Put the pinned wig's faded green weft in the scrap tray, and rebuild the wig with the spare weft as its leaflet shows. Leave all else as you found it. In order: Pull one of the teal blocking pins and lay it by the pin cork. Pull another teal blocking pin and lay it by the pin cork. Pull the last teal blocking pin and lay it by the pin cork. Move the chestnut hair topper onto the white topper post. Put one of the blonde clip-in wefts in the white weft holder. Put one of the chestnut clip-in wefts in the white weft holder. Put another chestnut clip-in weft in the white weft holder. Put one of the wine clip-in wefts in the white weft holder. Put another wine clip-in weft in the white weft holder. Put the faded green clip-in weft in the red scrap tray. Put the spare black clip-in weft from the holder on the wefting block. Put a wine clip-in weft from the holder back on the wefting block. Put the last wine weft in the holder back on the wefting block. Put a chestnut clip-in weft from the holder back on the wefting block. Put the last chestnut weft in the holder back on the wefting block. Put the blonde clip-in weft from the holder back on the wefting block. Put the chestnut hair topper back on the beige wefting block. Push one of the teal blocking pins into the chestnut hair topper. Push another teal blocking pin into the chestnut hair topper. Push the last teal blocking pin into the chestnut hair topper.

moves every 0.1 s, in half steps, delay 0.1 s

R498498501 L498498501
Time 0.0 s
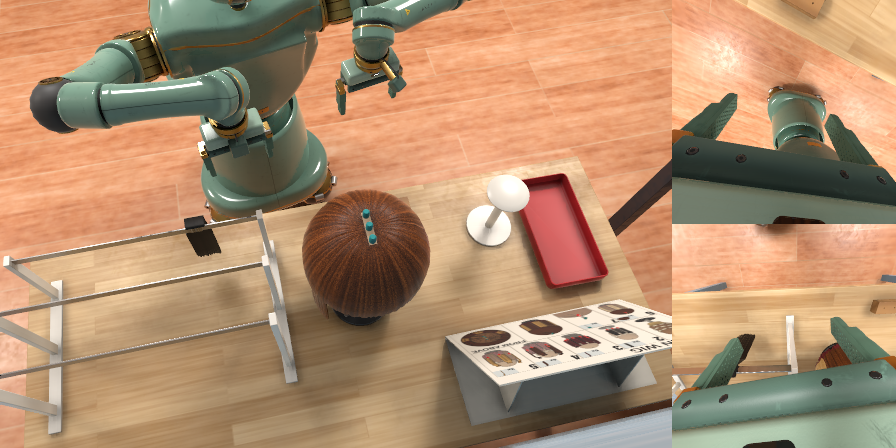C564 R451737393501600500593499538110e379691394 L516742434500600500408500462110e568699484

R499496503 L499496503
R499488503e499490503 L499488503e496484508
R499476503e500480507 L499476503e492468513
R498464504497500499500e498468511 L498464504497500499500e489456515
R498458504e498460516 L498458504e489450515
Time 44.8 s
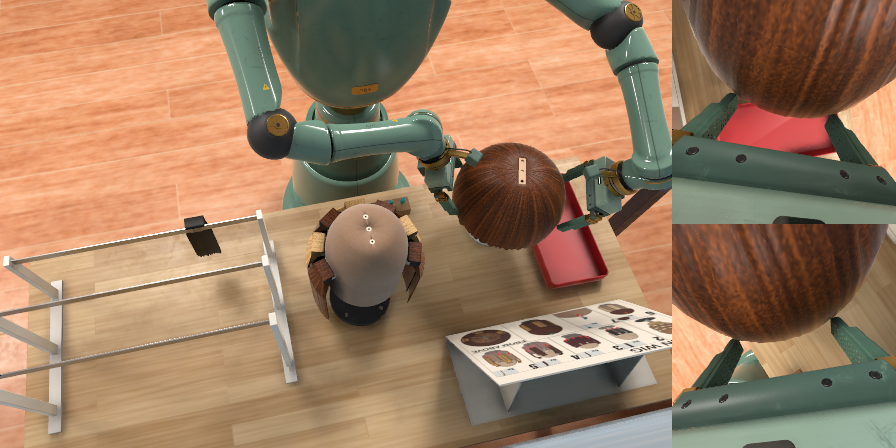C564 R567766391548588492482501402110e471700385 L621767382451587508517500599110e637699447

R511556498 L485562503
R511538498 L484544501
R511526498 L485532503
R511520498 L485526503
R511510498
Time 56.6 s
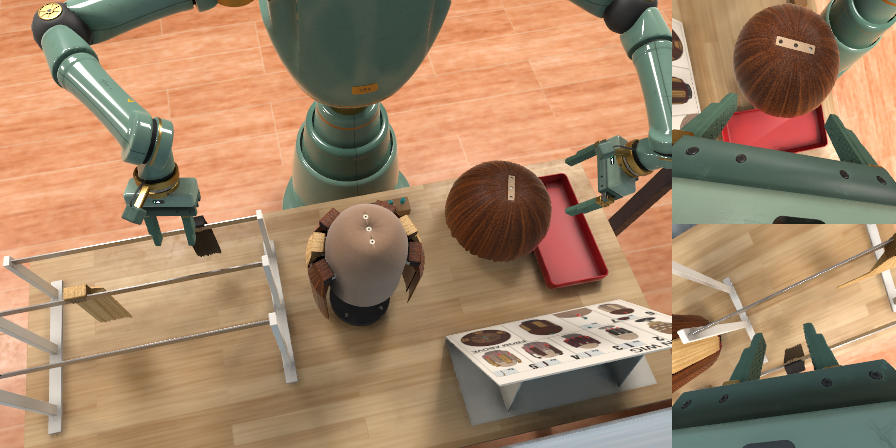C564 R429722344499594465400499501048e383673418 L619746383451586509519500598110e641690450

R607494543500512500500e538492442
R607494543500512500500
R607494543500514500500
R608494545499514498500
R608494545500514500500
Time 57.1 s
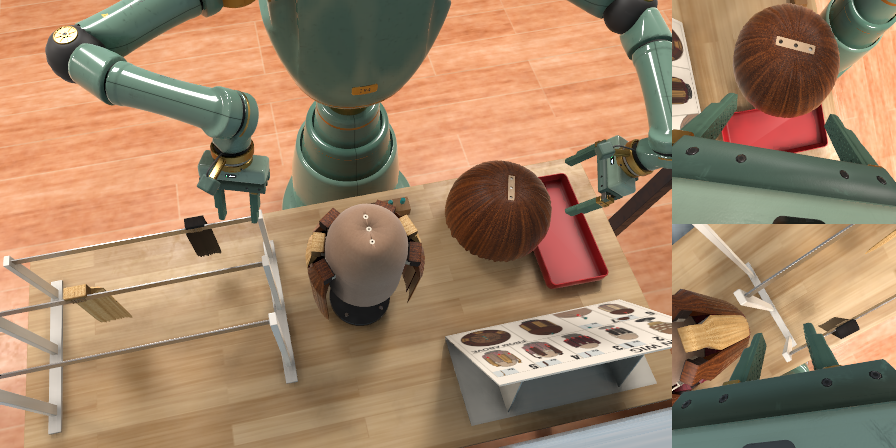C564 R458721355494593465401499513048e394672403 L619746383451586509519500598110e641690450

R607494543500512500500
R604494543500512500500
R588496537500510500500
R568496529502508499500
R557496524501508497500
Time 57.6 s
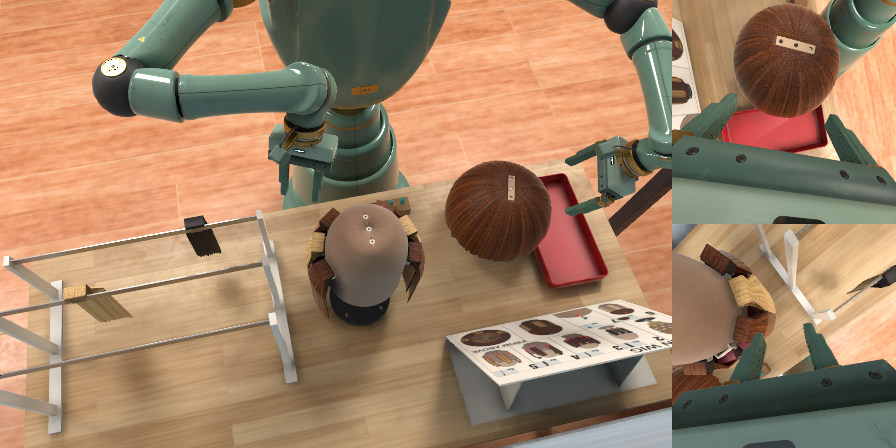C564 R484720365490593465403499525048e417670386 L619746383451586509519500598110e641690450

R559498523499508498500e566482477
R576498526500508500500e585472476
R594496528500510500500e608480477
R604492518500512500500e617482483
R603492502500514500500e614480493
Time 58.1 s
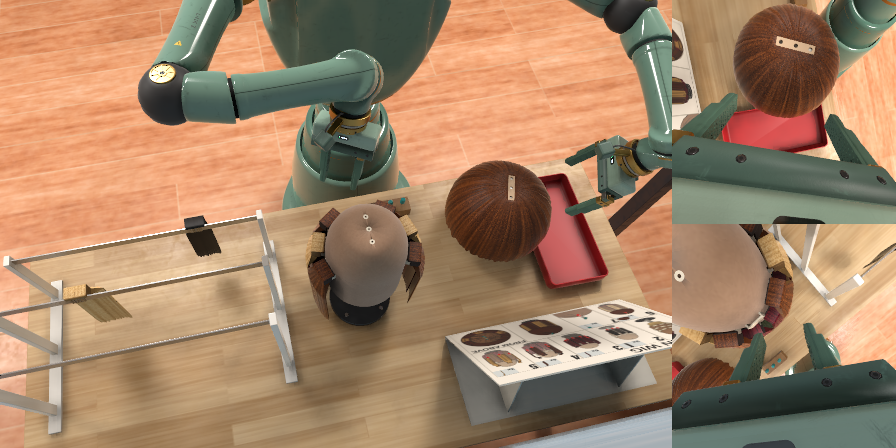C564 R503719372488593466405499532048e439666379 L619746383451587509519500598110e641690450

R593494480499512498500
R575502464499510498500
R540520463
R509534474
R494528487
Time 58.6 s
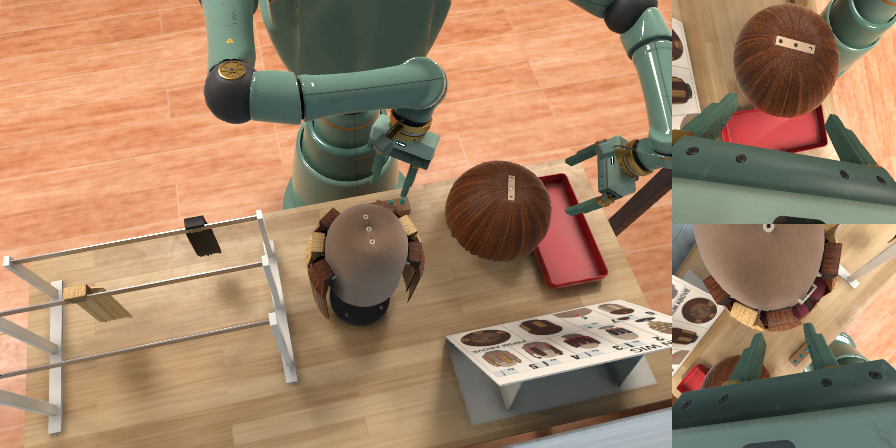C564 R524720367484593467409499542048e461664379 L619746383451586509519500598110e641690450

R495510496499500498500
hold
hold
R498518494
R495536489e494516499
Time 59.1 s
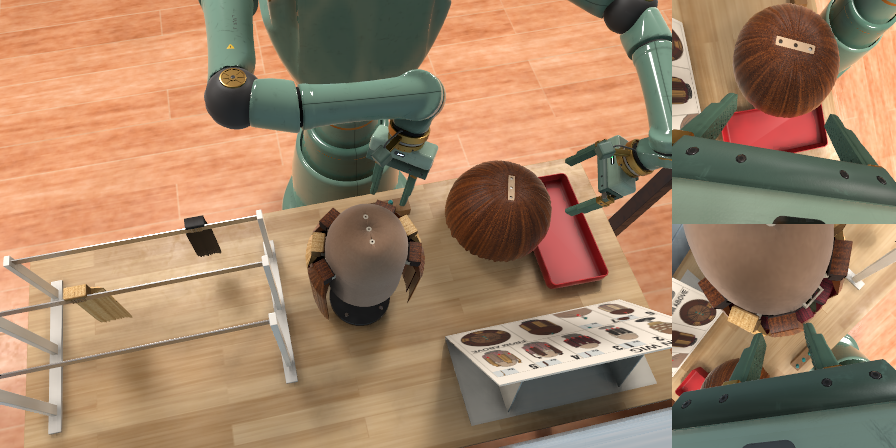C564 R524724365485593467409500542048e460667378 L619746383451586509519500598110e641690450

R494536487e497510499
R494524492e497502499
hold
hold
R500498500
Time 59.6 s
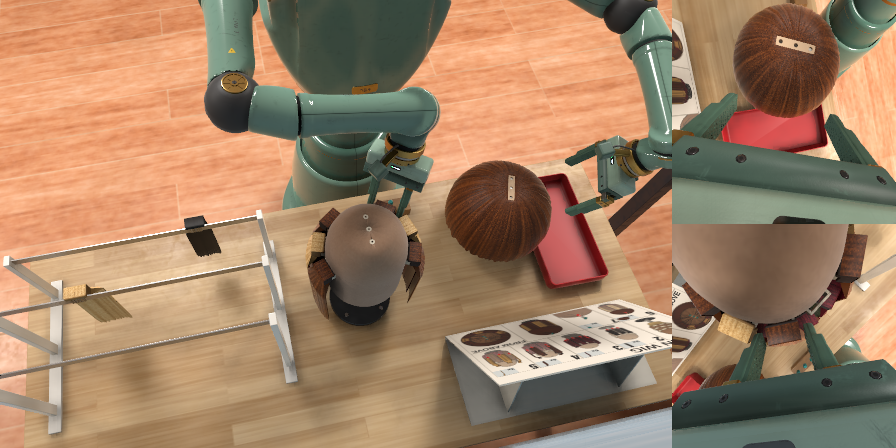C564 R523731363485593467409500542048e460669378 L619746383451586509519500598110e641690450

R500500500500500500460
R500500500500500500460
R501500502500500500463
hold
R498496501
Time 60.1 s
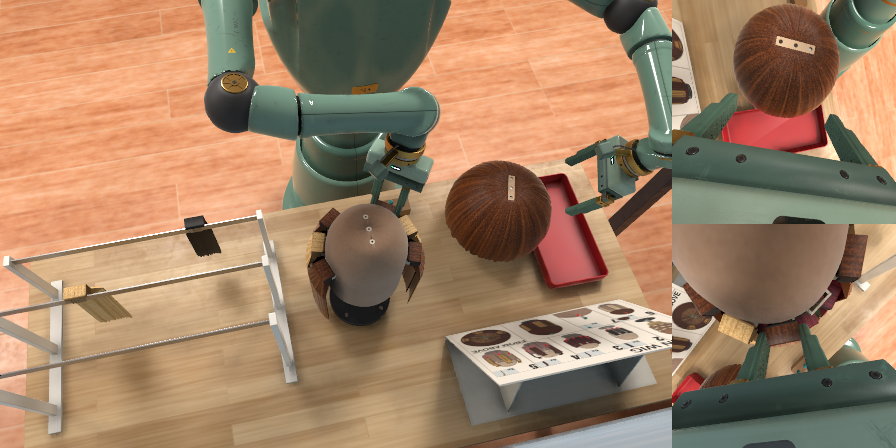C564 R523731363484593467409500542037e460669378 L619746383451586509519500598110e641690450

R498480501503500498500
R502466506505500497500
R515472533
R523486559502496499500
R504496555500484500500
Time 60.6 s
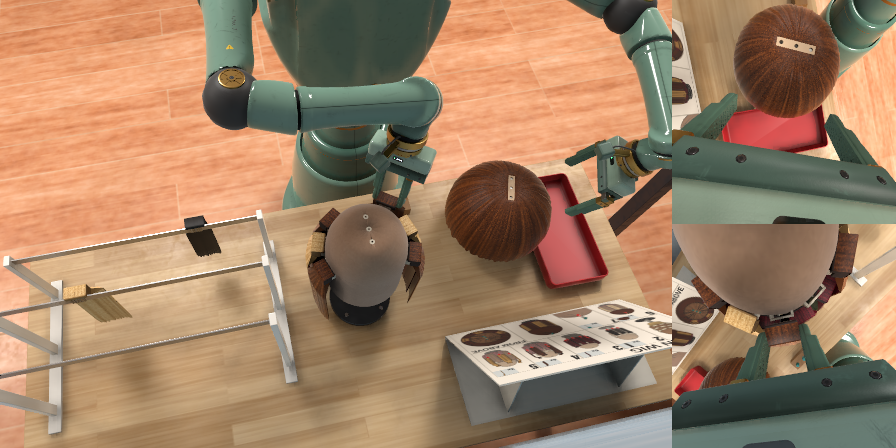C564 R525726367486594469409500542037e460667378 L619746383451586509519500598110e641690450

R476500536501472502500
R462500519501468502500
R466500514500472500500
R472500512500478500500
R473500511500478500500
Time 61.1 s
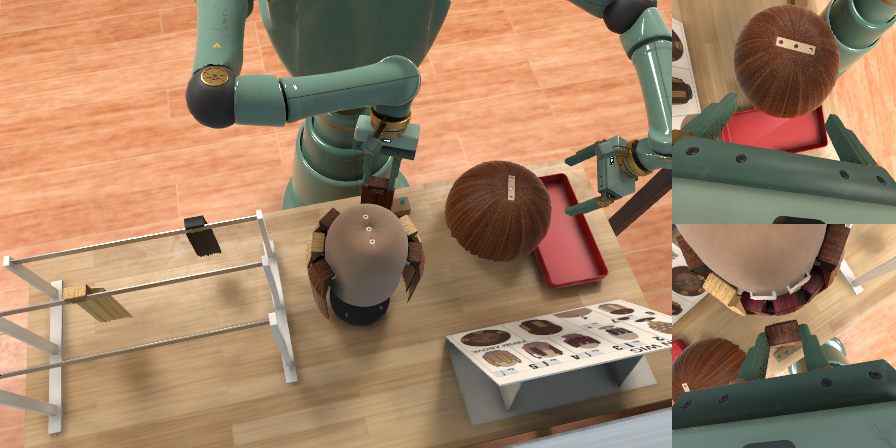C564 R519726374493594466402500520037e454666378 L619746383451586509519500598110e641690450

R458498509500470500500
R444498507502464499500
R430500500503464501500
R422500488501468502500
R413500472500474500500
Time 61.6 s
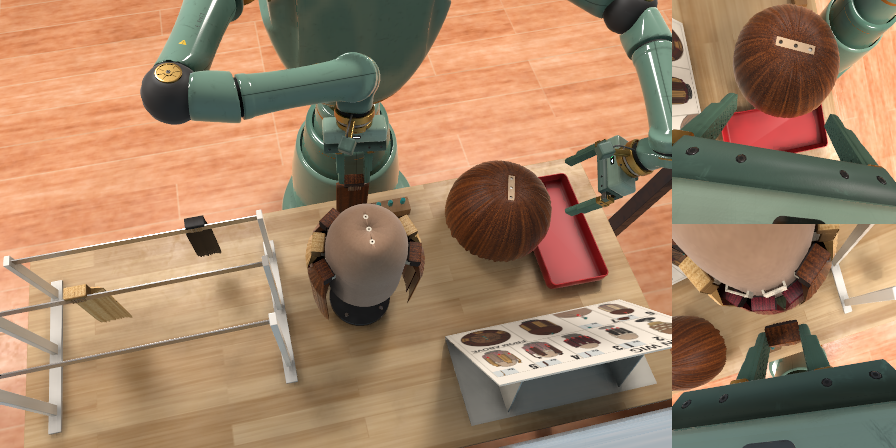C564 R506726375503594466400500491037e437665379 L619746383451586509519500598110e641690450

R409500458500482500500
R402500446
R405500439
R406498433500500500500
R407498431
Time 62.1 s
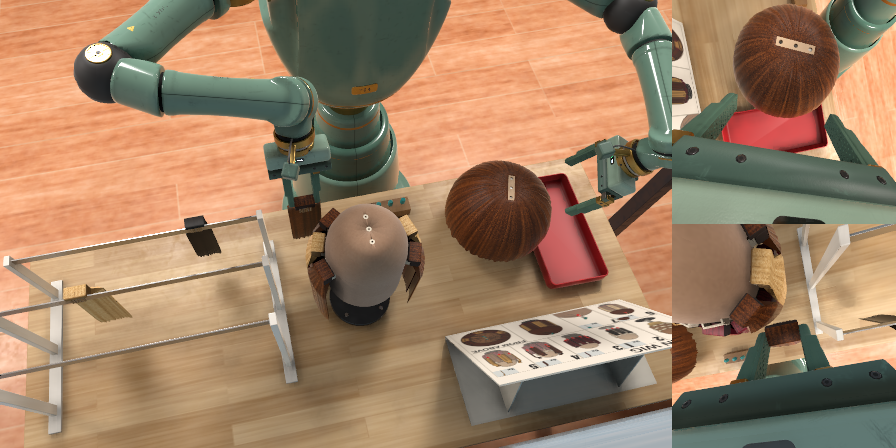C564 R482726363507594467402500480037e409667391 L619746383451586509519500598110e641690450

R405500432
R406500436
R401498444
R398498453
R392500462
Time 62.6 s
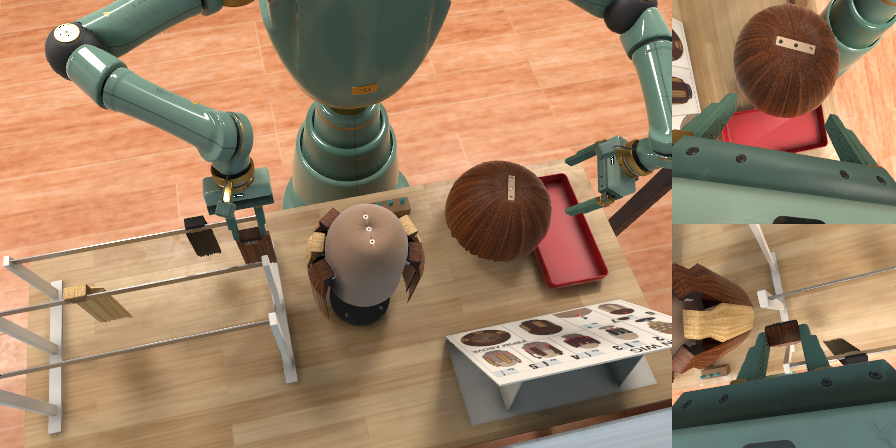C564 R457726346507594467402500480037e394669404 L619746383451586509519500598110e641690450

R388500467
R386500471
R389498472
R389498472
R392498472
